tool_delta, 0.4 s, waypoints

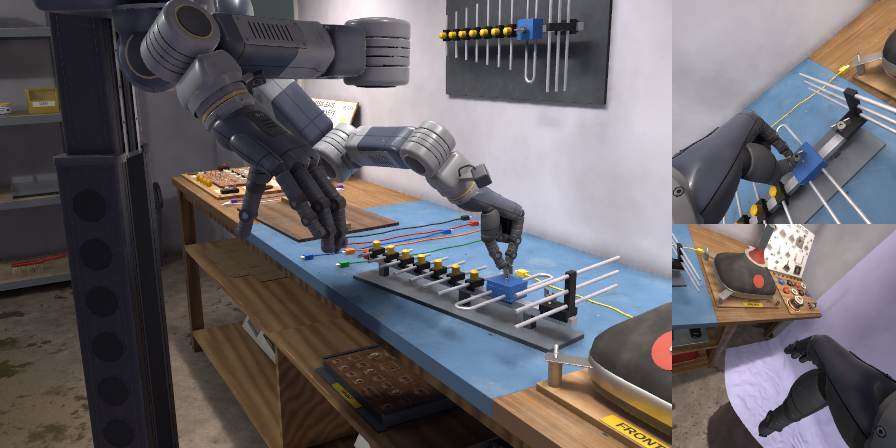R -58 188 713, 0 100 0, 91 0 -42, 96, tips 15 -12 123, 21 106 124, 4 106 125, -13 107 122, -28 104 102. L 269 342 1072, 10 99 -1, -92 9 -38, 0, tips 16 -39 124, 18 -51 125, 7 -45 63, -10 -43 56, -22 -42 51. Base. Camera 452, -1 24 97, 100 4 0

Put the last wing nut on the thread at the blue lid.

R500500500500500500500 L500501509500500500500t502490496i501510496m500501501r500500500l501500500 B500500500
